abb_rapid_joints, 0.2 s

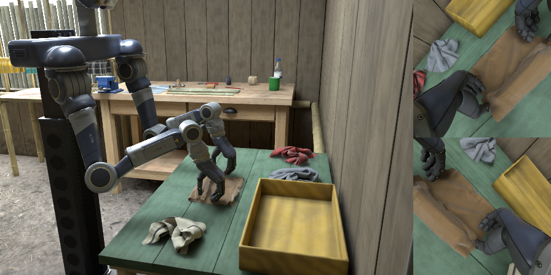R joints 25 32 -52 90 22 -89 19, 479 -97 29, -31 -1 -95, 93 22 -31, 28, tips 15 26 125, 21 68 126, 4 68 126, -12 69 122, -28 71 109. L joints -5 22 -8 92 5 -94 2, 474 107 29, -31 2 -95, -93 21 31, 29, tips 15 -25 124, 21 -68 125, 4 -68 125, -12 -69 122, -28 -71 109. Torso joints 569. Base. Camera 776 -1149 580, -26 92 -30, 97 26 -2
T_ROB_R: MoveAbsJ [25.2,31.5,-52.5,90.1,22.5,-89.5,19.5], vmax, fine, tool0;
T_ROB_R: g_MoveTo 27.5;
T_ROB_R: Set_thumb [15.3,25.9,124.6];
T_ROB_R: Set_index [21.0,68.4,125.8];
T_ROB_R: Set_middle [3.8,68.4,125.7];
T_ROB_R: Set_ring [-12.4,69.1,121.8];
T_ROB_R: Set_little [-27.7,71.0,108.9];
T_ROB_L: MoveAbsJ [-4.8,21.7,-7.6,91.8,5.4,-93.9,2.1], vmax, fine, tool0;
T_ROB_L: g_MoveTo 28.5;
T_ROB_L: Set_thumb [14.9,-24.9,124.0];
T_ROB_L: Set_index [20.7,-68.5,125.0];
T_ROB_L: Set_middle [3.9,-68.4,125.3];
T_ROB_L: Set_ring [-12.4,-68.8,121.9];
T_ROB_L: Set_little [-28.0,-70.8,109.3];
Set_torso [569.2];
Set_base [0.0,0.0,0.0];

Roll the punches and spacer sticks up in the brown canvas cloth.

T_ROB_R: MoveAbsJ [25.3,33.6,-53.0,90.5,24.1,-90.7,20.5], vmax, fine, tool0;
T_ROB_R: Set_thumb [15.5,25.9,124.7];
T_ROB_R: Set_index [21.1,67.8,126.2];
T_ROB_R: Set_middle [3.8,68.5,125.7];
T_ROB_R: Set_ring [-12.4,69.2,121.7];
T_ROB_R: Set_little [-27.6,71.0,108.8];
T_ROB_L: MoveAbsJ [-4.9,23.4,-7.5,92.2,5.7,-95.9,2.3], vmax, fine, tool0;
T_ROB_L: g_MoveTo 28.8;
T_ROB_L: Set_thumb [15.0,-24.5,123.9];
T_ROB_L: Set_index [20.6,-69.1,125.1];
T_ROB_L: Set_middle [3.8,-68.5,125.1];
T_ROB_L: Set_ring [-12.4,-68.9,121.9];
T_ROB_L: Set_little [-28.1,-70.7,109.2];
Set_base [-0.1,-0.1,0.0];
